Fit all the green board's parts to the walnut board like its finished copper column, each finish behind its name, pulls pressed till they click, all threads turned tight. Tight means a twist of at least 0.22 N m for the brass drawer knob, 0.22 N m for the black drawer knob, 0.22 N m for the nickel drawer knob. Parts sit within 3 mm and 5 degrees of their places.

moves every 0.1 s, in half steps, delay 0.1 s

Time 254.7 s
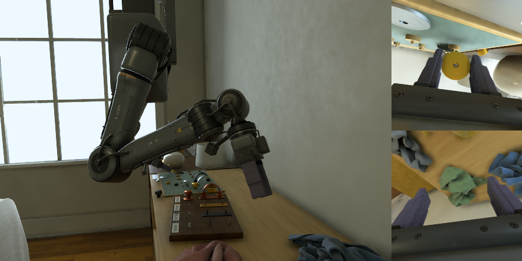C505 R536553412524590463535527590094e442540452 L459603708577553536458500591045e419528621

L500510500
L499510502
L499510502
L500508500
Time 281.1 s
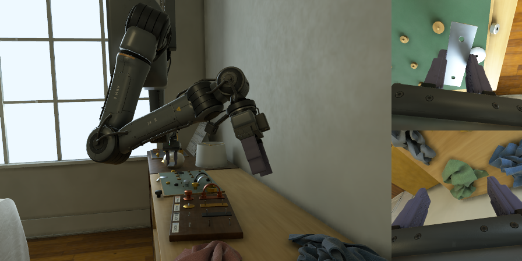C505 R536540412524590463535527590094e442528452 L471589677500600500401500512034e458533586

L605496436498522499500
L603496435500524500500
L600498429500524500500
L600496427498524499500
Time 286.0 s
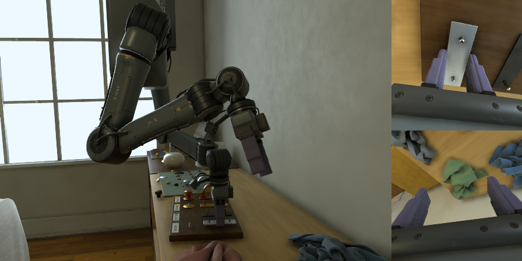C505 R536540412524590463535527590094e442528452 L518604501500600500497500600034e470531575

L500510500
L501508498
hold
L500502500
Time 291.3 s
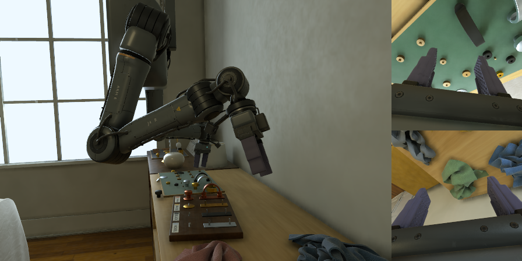C505 R536540412524590463535527590094e442528452 L501592675480598499448489415063e455530609

L434506596510456503500
L434504593512458505500
L435504591512458505500
L442506587510462503500
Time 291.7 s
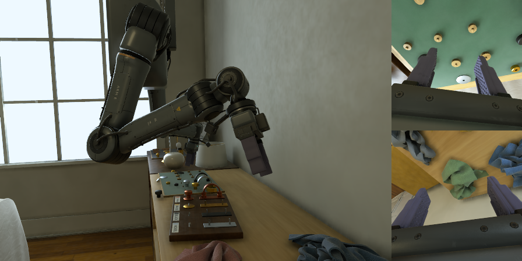C505 R536540412524590463535527590094e442528452 L486593696477597499480494402063e459527620

L454518568509470502500
L468530549507478504500
L482534524
L495528509502498501500
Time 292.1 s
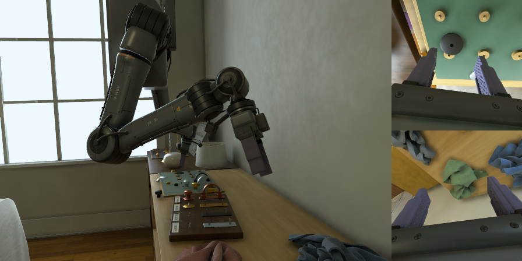C505 R536540412524590463535527590094e442528452 L476598709475597499502499400063e465523629

L500516500
hold
hold
hold
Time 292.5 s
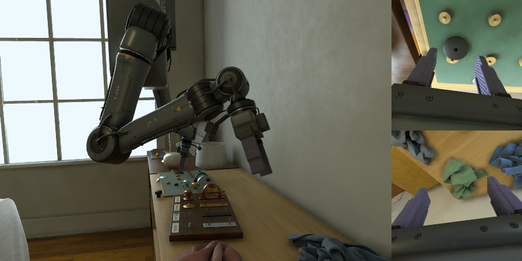C505 R536540412524590463535527590094e442527452 L476600710475597499502500400063e466522629

L499504502500506497500
L499508502501514493500
L500514500501518493500
L500518500501518493500
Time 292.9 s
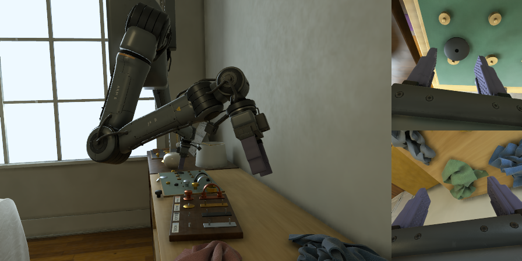C505 R536540412524590463535527590094e442527452 L476602710478598501495500400063e465523627

L499522502e497502495
L497526500498504499500e500498503
L496522502
L499518502
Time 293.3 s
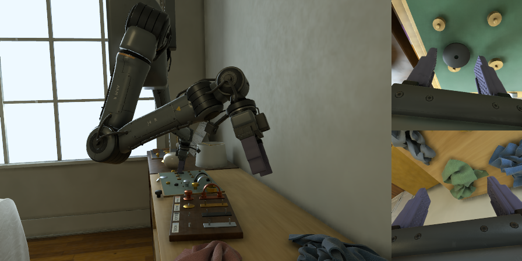C505 R536540412524590463535527590094e442528452 L475607710481598502488499401063e466523628

hold
hold
hold
hold
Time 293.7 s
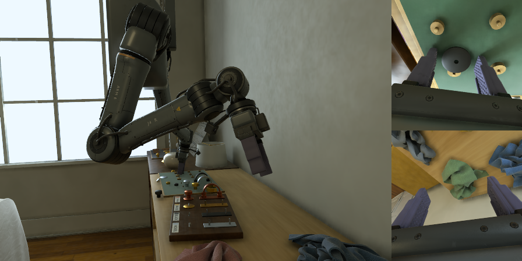C505 R536540412524590463535527590094e442528452 L475609710481598502488500401063e466523628

L500500500500500500460
L500502500500500500460
L500500500500500500460
hold
L500500500500500500460
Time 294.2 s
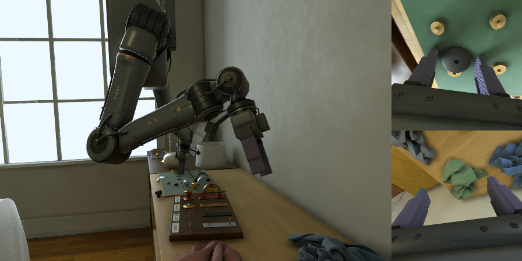C505 R536540412524590463535527590094e442528452 L475609710481598502488500401046e466523628

L500502500500500500460
L500502500500500500490
L500500500500500500490
L500500500500500500490
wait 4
L500482500
L503462497
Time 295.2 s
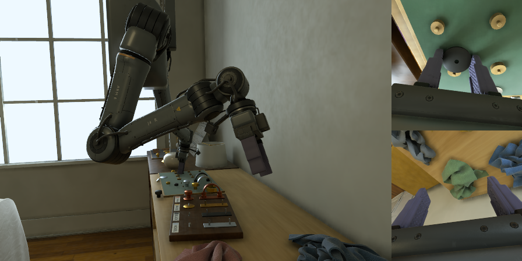C505 R536540412524590463535527590094e442528452 L475607710481598502488500401045e466523627

L513442485500506500500
L527432468497516500500
L547448443493532499500
L562470424488548498500
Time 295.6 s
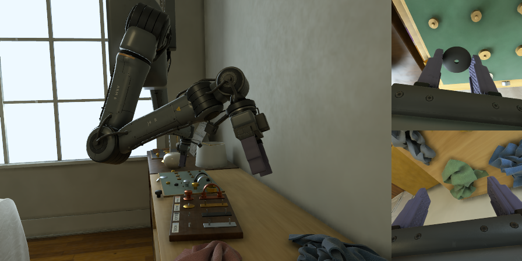C505 R536540412524590463535527590094e442528452 L481594703482598503475498403045e460527619

L571486414488554498500
L575492412490552500500
L575494412490552500500
L574494413490552497500
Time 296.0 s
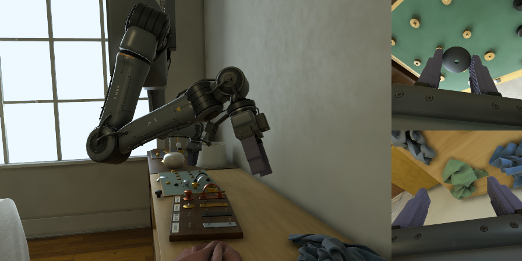C505 R536540412524590463535527590094e442528452 L498592684483599503439492421045e456531609

L575496412490552497500
L575496412491552498500
L573494412491554498500
L569494410491554498500
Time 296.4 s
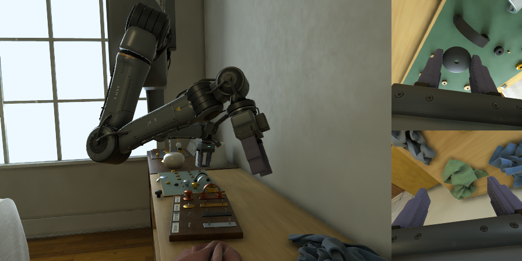C505 R536540412524590463535527590094e442528452 L514590664486599502413489453045e456532602

L565492409491554498500
L558492405491556498500
L549494403491556498500
L543494401491556498500
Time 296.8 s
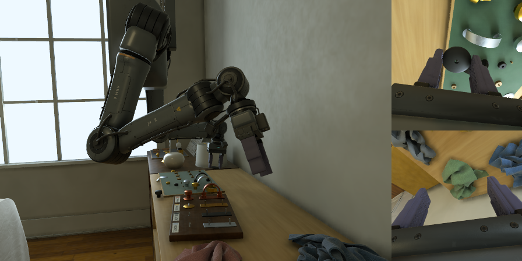C505 R536540412524590463535527590094e442528452 L527589643488599502401488495045e456533596

L534492399493558496500
L524492398493560496500e487502463
L514494395491560498500
L504494394494560498500
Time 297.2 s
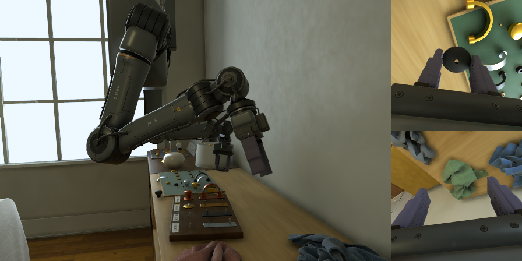C505 R536540412524590463535527590094e442528452 L533587620491600501409491540045e453533589

L494492394494558498500
L486492395494558498500
L480492395494558498500
L470494398496556499500
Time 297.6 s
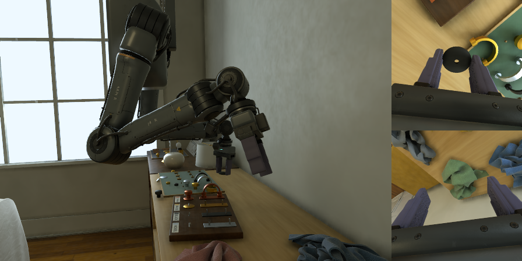C505 R536540412524590463535527590094e443528452 L530585596494600502436495577045e444532586

L462494399496556499500
L455494401494554498500
L449494401494552498500
L444494402497552497500
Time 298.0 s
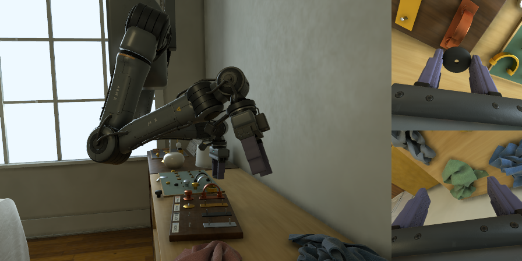C505 R536540412524590463535527590094e443528452 L521584574496600501473498596045e434530587

L442494403498552499500
L444494405498552499500
L444494405496552499500e501498521
L444494402496552499500e510502513
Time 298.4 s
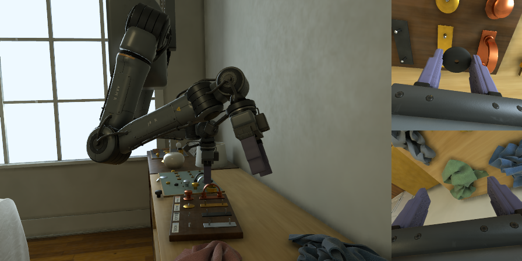C505 R536540412524590463535527590094e442528452 L508582552498600501514499599045e432528596

L444498402498554499500e525506513
L447506407498554499500
L454528421498548499500
L463552435498538499500
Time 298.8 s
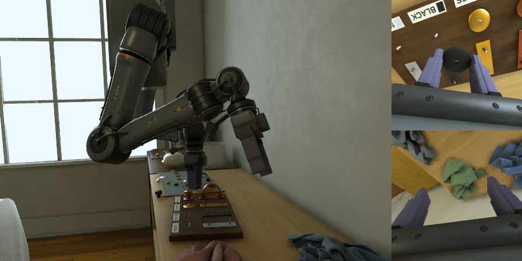C505 R536540412524590463535527590094e442527452 L496584531500600501552500585045e440530599

L476566460500520500500
L488566480
L498554493
L502536501
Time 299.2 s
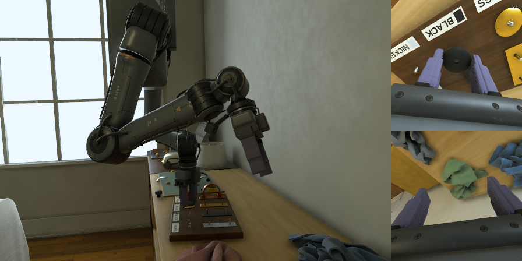C505 R536540412524590463535528590094e442528452 L492598525500600501560499580045e452532602

L502518501
hold
hold
L502500501
hold
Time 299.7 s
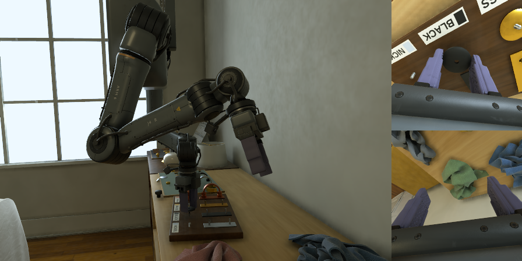C505 R536540412524590463535527590094e442528452 L492600525500600501559500580045e453532603

L500504500502502501500
L500508500503502503500
L500510500
L500512500
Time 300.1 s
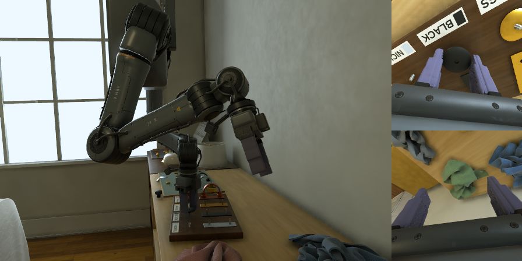C505 R536540412524590463535527590094e442528452 L492602525499600502560499580045e453532602

L500512503
L500510503
L500510500
L498510499
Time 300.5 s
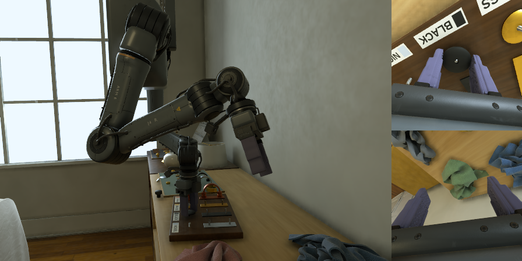C505 R536540412524590463535527590094e442528452 L492604526499600502560499580045e455532602

L500510500
L502512501
L500508500
hold
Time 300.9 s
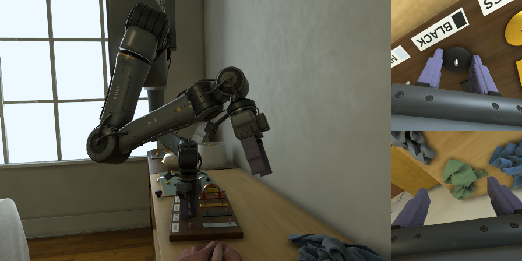C505 R536540412524590463535527590094e442527452 L492606525499600502560499580045e456532603

hold
L500500500500500500500
hold
hold
hold
L500500500500500500514
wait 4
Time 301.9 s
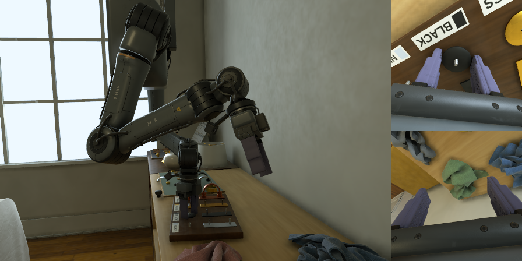C505 R536540412524590463535527590094e442528452 L492606526499600501560500580059e456532603

hold
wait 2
L500484500
L500462500
L505436509
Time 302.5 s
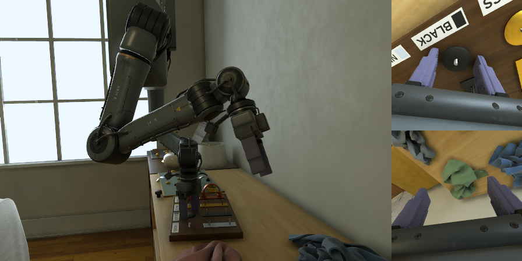C505 R536540412524590463535527590094e442528452 L492603526499600501560500580059e453532602

L514416524502500501500
L528418551502502501500
L543434577500502500504
L553464599501504498500
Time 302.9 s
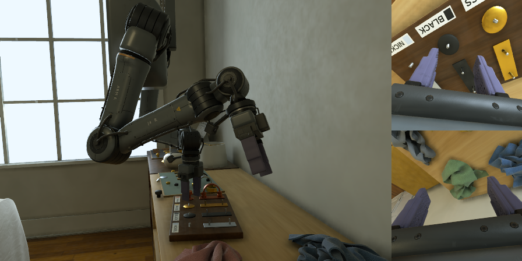C505 R536540412524590463535527590094e442528452 L497587533498600501561500579059e437530597

L557488607
L560500609500504500500
L560504606500504500500
L560506606501504498500
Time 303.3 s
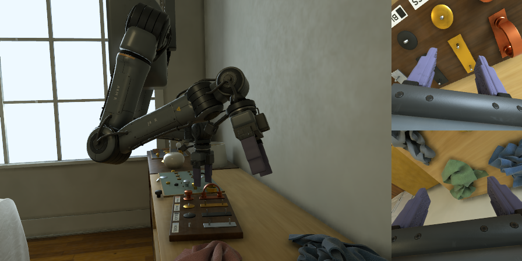C505 R536540412524590463535527590094e442528452 L509584557498600500563501578063e430528588

L560506609501504498500
L559504611501504498500
L556504611503504500500
L549506613503506500500
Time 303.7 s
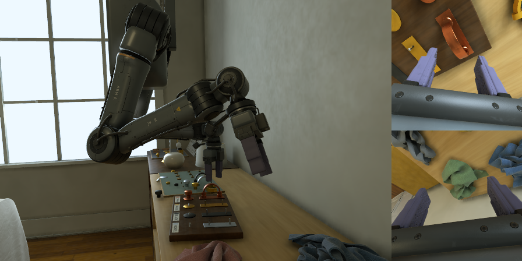C505 R536540412524590463535527590094e442528452 L522585581499600500565501576063e437530578

L539506616501506498500
L526506620501504498500
L513506622501504498500
L499506621500506500500
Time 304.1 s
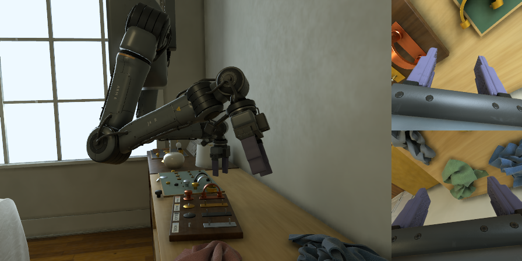C505 R536540412524590463535527590094e442528452 L529586607499600501568500573063e449532576

L482506620500506500500
L464506616501506498500
L448508610501506498500
L434506601
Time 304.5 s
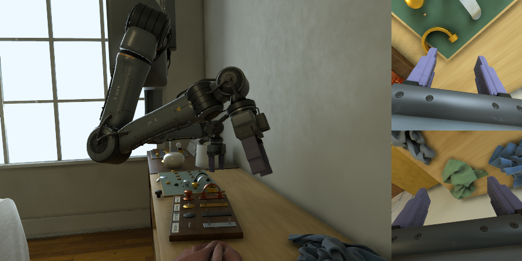C505 R536540412524590463535527590094e442528452 L523588633499600500571500570063e457532578

L424506593500504500500
L414506585500506500500
L408506577e521500515
L403506573501504498500
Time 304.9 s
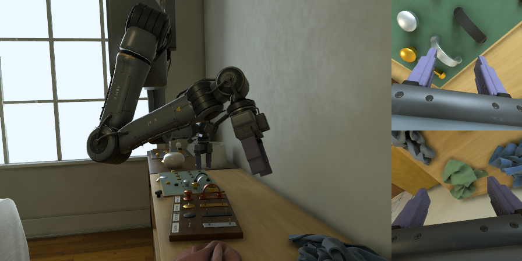C505 R536540412524590463535527590094e442528452 L505589653499600500574501567063e462533580

L401504569501504498500
L400504568500504500500
L400506568500504500500
L400504568502504501500
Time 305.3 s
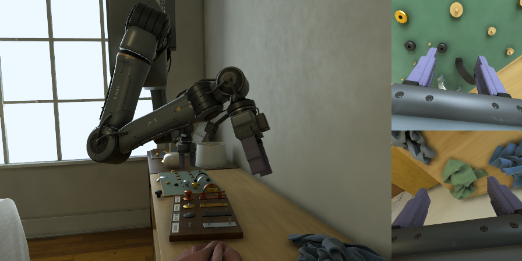C505 R536540412524590463535527590094e442528452 L482590668500600500576500565063e465533588

L400504568500504503500
L402506565499504502500
L412512560500504500500
L435528545
